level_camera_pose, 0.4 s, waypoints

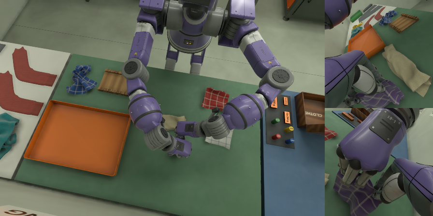R 97 829 140, 0 100 0, 98 0 -19, 0, tips 16 38 125, 21 52 126, 4 51 126, -13 47 122. L 113 829 220, 0 100 0, 98 0 -18, 1, tips 15 -36 125, 22 -51 126, 4 -52 126, -13 -48 122. Base. Camera 971, 2 93 38, 100 -2 0
R524707285500600500598500481000t500500500i500500500m500500500r500500500 L528707305500600500598500482001t500500500i500500500m500500500r500500500 B500500500

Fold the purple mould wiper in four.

R518711285500600500598500481000t500510497i499493497m500497499r501501500 L522711306500600500598500482000t501486495i499508497m499503499r500500499 B499499500
